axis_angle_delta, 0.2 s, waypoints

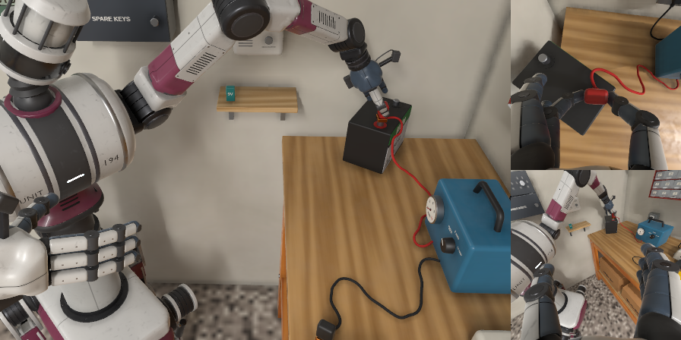R 494 -86 385, -27 92 -28, 96 27 -3, 126, tips 0 -75 145, 23 74 147, 0 74 147, -23 74 147. L 435 750 198, 37 38 -84, 72 -69 0, 27, tips 0 23 144, 23 -78 145, 0 -22 146, -23 -78 145. Camera 950 -211 810, -56 54 -63, 69 73 0

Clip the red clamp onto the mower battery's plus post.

right position: 0.0 0.1 0.0; rotation: -0.84 -0.49 -0.24 0.1
left position: 0.0 0.0 -0.3; rotation: -0.97 0.20 0.10 0.5; gripper: 1.2; thumb: 0.0 -2.6 -1.1; index: 0.0 0.0 0.0; middle: 0.0 3.8 -2.0; ring: 0.0 0.0 0.0
